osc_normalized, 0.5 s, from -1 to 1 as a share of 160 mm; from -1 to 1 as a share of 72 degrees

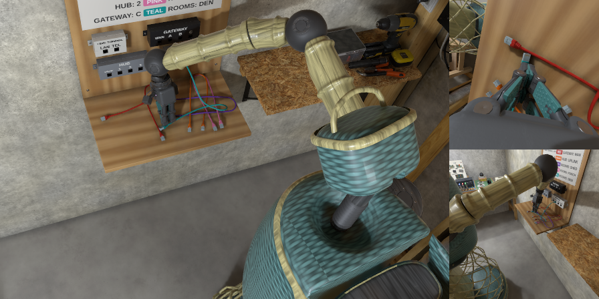R 749 83 928, -29 -5 -96, 95 9 -29, 0. Base. Camera -175 522 2260, 45 -35 -82, -46 -88 12

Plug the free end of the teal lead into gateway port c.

[-0.011, -0.025, 0.103, -0.020, -0.141, 0.063, 0.59, 0.000, 0.000, 0.000]
